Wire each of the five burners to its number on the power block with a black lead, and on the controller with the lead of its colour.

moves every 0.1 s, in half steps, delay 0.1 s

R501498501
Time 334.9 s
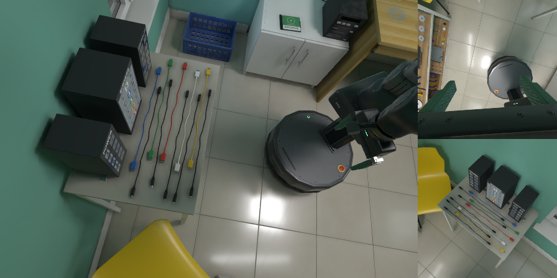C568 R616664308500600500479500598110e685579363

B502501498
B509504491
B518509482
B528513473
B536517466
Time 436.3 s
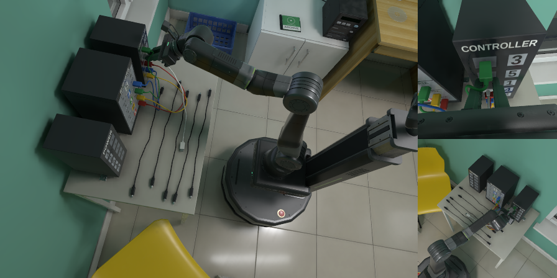C568 R464706406420559512515500599017e590665351

hold
hold
R504498498501500499510
R501498499501500499509
hold
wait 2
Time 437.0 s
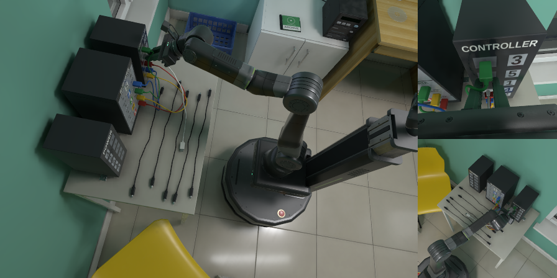C568 R464706406421559512515499599026e590665351

R506498497
R527492495
R552484491500500500504
R574478487500496500500
R586480487499490499500
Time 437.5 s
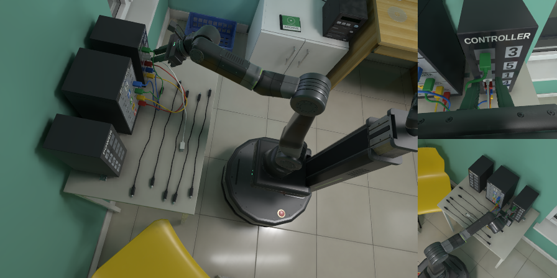C568 R474704405420560511513500599030e599662348

R589486486499478499500
R586496484500468497500
R580500484501464499500
R574500481501462499500
R565504473499460499500
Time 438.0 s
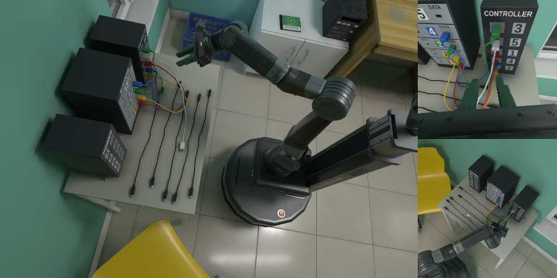C568 R496702401421560489486499599030e613659345

R557510465499460499500
R543514456500462497500
R530518446500462497500
R516524438501462499500
R506528432501462499500
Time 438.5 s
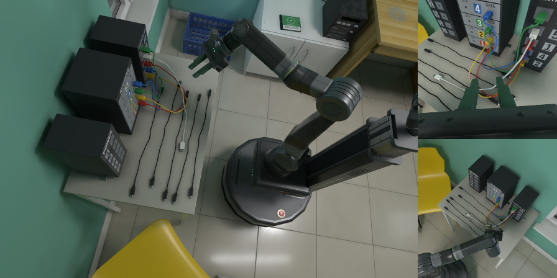C568 R507707388431561462452500588030e614659345

R500530424500462497500
R497532424500462497500
R497532424501462499500
R497532424500462500500
R496532425500462500500
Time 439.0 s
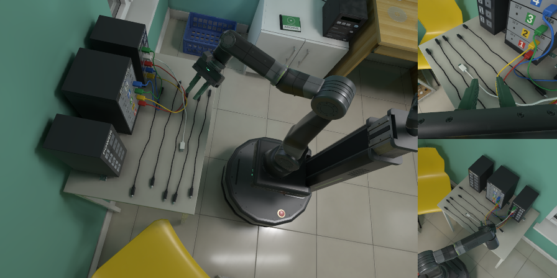C568 R506715367449562441424500565030e609660346

R496536428501462499500
R496538431501462499500
R493542434500462500500
R490546437500464500500
R489550441501464499500
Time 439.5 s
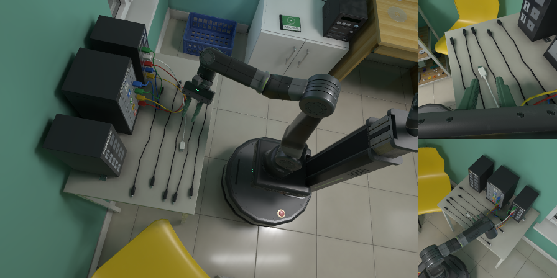C568 R504727349473563427406500534030e599662348

R489552447501464499500
R490552452500466500500
R491540465501474501500
R496526478501484501500
R500510489500492500500
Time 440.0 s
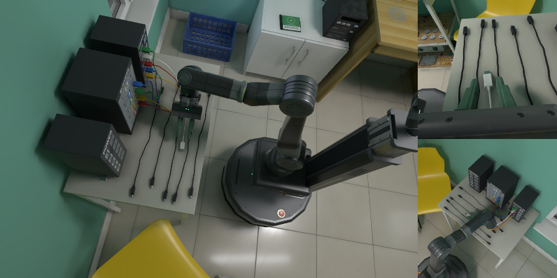C568 R501739338494564424400500508030e586666348

hold
hold
hold
hold
R501502496507502501500
R501504493514502499500
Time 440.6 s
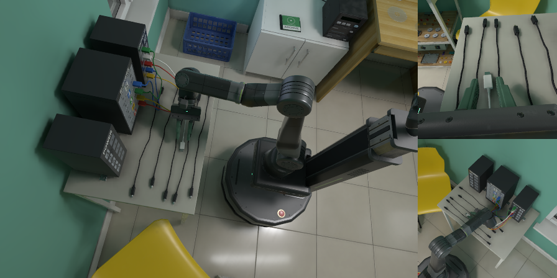C568 R501739337494565425400500508030e586666348

R501506487523500499500
R501508484528500499500
R502508483530502497500
R501508487527502497500
R502514491518500498500
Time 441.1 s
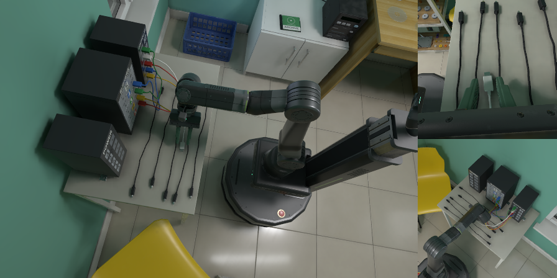C568 R501742333495582442400500508030e589664342

R503520494511500500500
R501518499
R503512500
hold
R500500500
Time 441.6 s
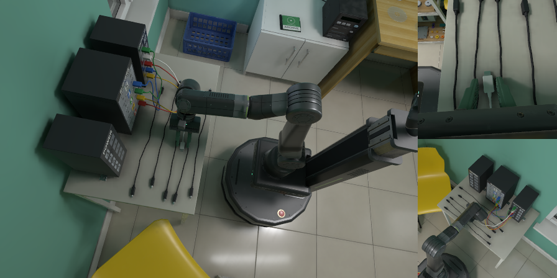C568 R501746333495584446400500508030e589664341

R500498500500500500470
hold
hold
hold
hold
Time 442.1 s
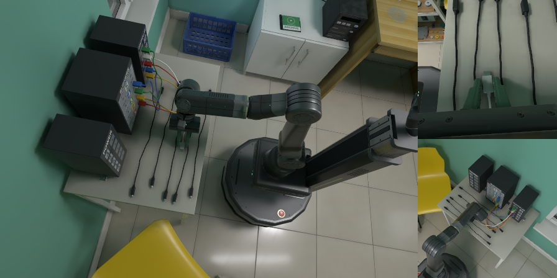C568 R501746333496584447400500508017e589664341

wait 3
R503478508500506500500
R506458520499514501500
R521456536496524502500
R535464551493532502500
R538464556492534503500
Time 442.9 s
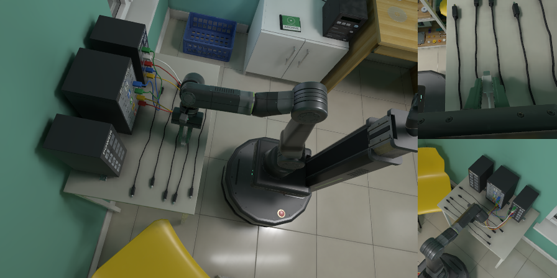C568 R504738338488583446402500522017e598662342

R532462554492534503500
R517448546492536503500
R500432535492536503500
R488418527493536505500
R480410522493536505500
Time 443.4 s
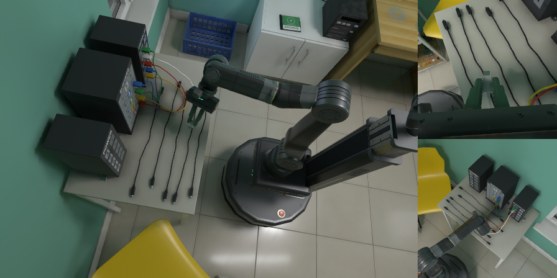C568 R508724351467578447415500553017e611659341

R477404522493538505500
R474406522493538507500
R471412522495536509500
R464422524495536509500
R452438526495536506500
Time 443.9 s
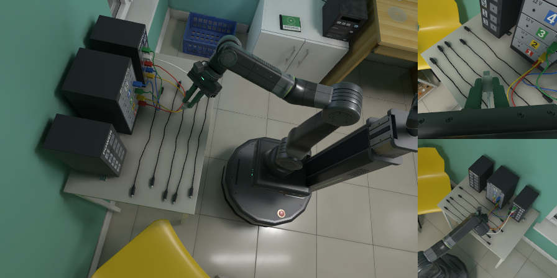C568 R501699358446573458439500579017e617659340

R440454529496536507500
R426472533496538510500
R418484536496538510500
R415494533498536509500
R419498532499536507500
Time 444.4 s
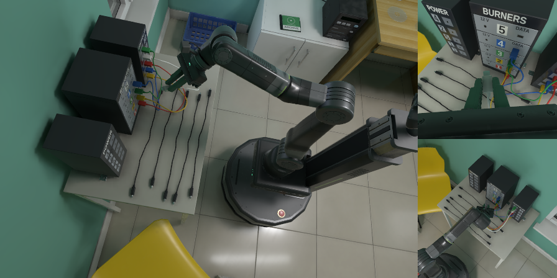C568 R482690366429567477469500595017e607660342

R432500524500538506500
R446502518502538504500
R458502510501538501500
R465502509500534500500
R473502505499526501500
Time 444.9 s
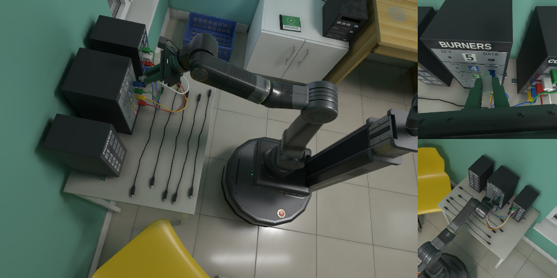C568 R466691372424565503504500600017e597662341

R485502502500518503500
R494500500
R500498500500502500500
hold
hold
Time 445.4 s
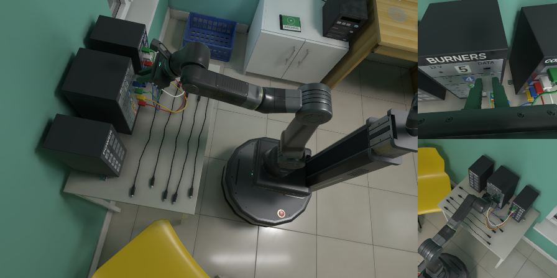C568 R462691372424564511515500599017e595662340

hold
R503498500500500494500
R503496500498500487500
R503496500498500479500
R504496498496500475500
R504496498496500475500
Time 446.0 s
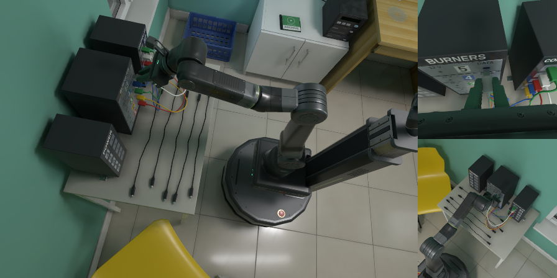C568 R463690372432573511515500599017e589664341

R506496500496500475500
R504496498496500480500
R504496498498500487500
hold
hold
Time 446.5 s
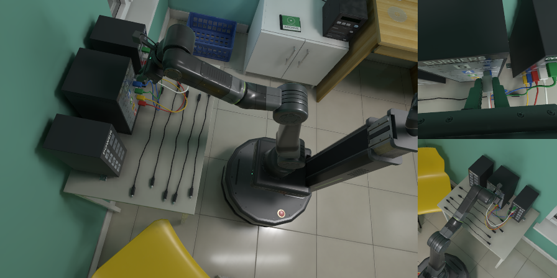C568 R463690372446584508515500599017e580668342

hold
R487498502
R475500504
R472504504
R478502504502500504500
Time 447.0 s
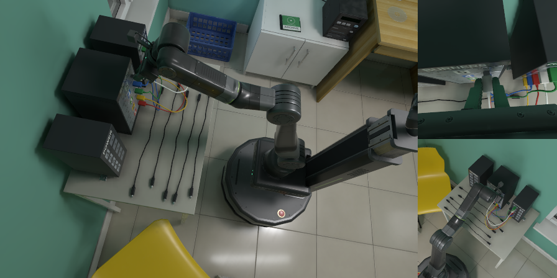C568 R460690373447584508515500599017e575670343

R475504504502500507500
R472504504
hold
R482506502500500506500
hold
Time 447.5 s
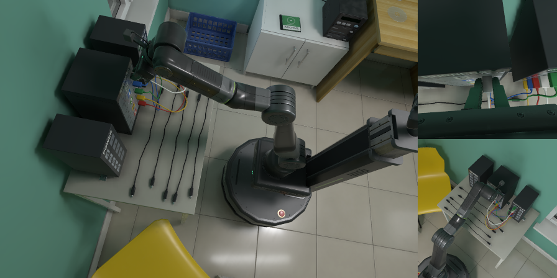C568 R458690373446584509515500599017e572672343

hold
R489504500500500503500
R496502502
R503500500499500501500
R507498498500500500500
hold
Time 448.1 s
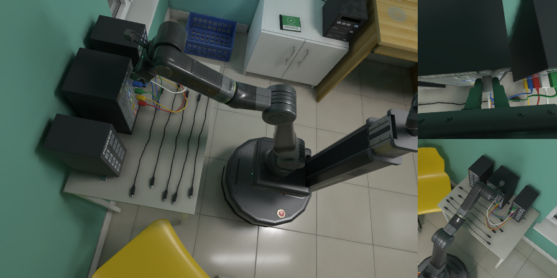C568 R458690373446584508515500599017e574671343

hold
R504498498500500500510
R501498499
R500498500
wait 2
R507496498
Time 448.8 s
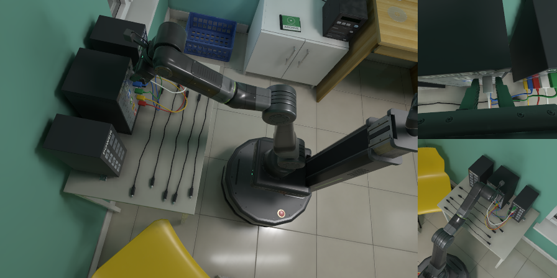C568 R458690373446584509515500599027e573671343

R525486496
R545474490500498500500
R560470473500492500500
R563472452500482503500
R552482431500474506500
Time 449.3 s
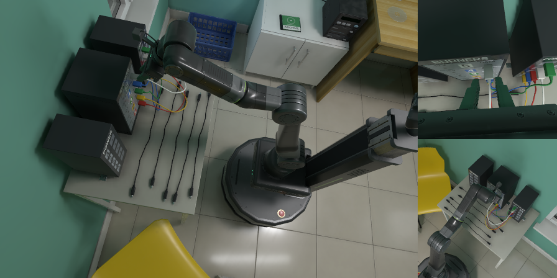C568 R468685369445584506511500599027e586665341

R539494419499468507500
R529506415499464507500
R524512418499464507500
R512524422499464507500
R501534425497462506500
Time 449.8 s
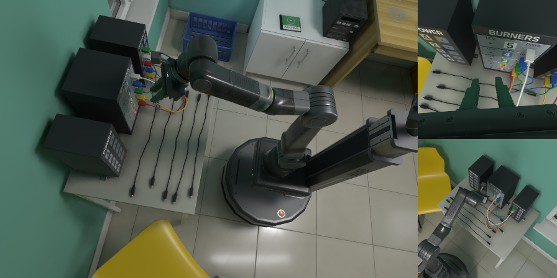C568 R476686347441580488480500598027e600661337

R490544428497462506500
R482552434497464506500
R478558436496464507500
R475560436496464507500
R475560436495464506500
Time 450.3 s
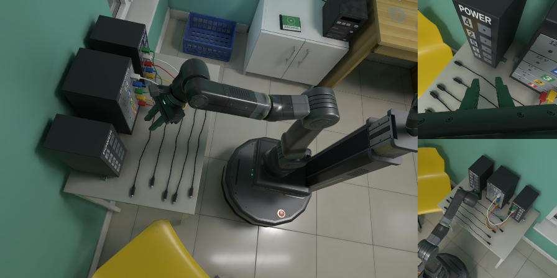C568 R472700328444575466447499585027e596662336

R476560437495464506500
R478560439495464506500
R479560437495464506500
R479560437493464505500
R481560439493464505500
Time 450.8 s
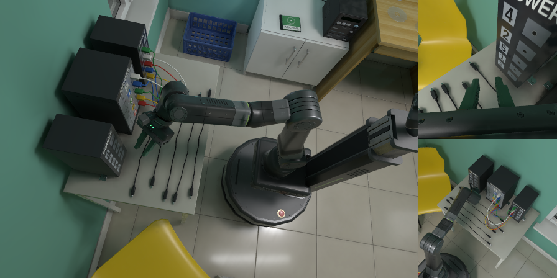C568 R465717311456571445422500562027e583667335

R481562441494464503500
R484560444494466503500
R487558447493468502500
R490552452493470502500
R490542464494476503500
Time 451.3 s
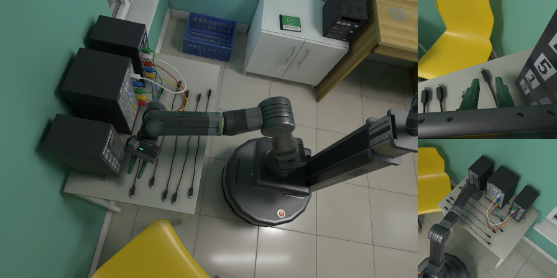C568 R460733295475566429406500534027e566675333

R495528476497484503500
R500512489499492501500
R501502496
hold
R501498501
